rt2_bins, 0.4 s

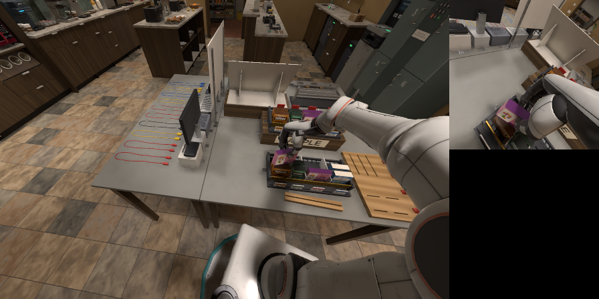R 524 104 173, -13 -7 -99, 78 61 -14, 22, tips 22 44 176, 34 88 178, 9 88 178, -15 61 80, -31 60 72. Base. Camera 11 188 712, 58 26 -77, 41 -91 0

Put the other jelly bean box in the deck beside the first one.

0 163 62 130 123 135 89 241 128 128 128 128 128 128 128 128 128 128 128 128 128 128 128 128 128 128
